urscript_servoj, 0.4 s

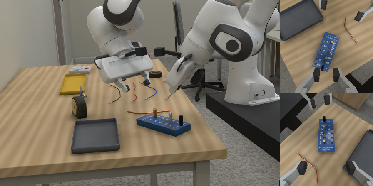R joints -119 -30 131 115 62 77 38, 557 -111 118, -33 55 -77, 86 52 0, 80. L joints 54 7 -13 148 -1 -5 4, 466 10 131, 39 -31 -87, -62 -78 0, 26. Camera 834 1124 454, -22 -94 -28, -97 24 -5
servoj([-2.0839, -0.5160, 2.2785, 2.0109, 1.0772, 1.3522, 0.6630]) # right
rq_move(0) # right
servoj([0.9409, 0.1142, -0.2265, 2.5860, -0.0165, -0.0791, 0.0654]) # left
rq_move(171) # left

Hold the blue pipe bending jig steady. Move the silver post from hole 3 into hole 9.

halt
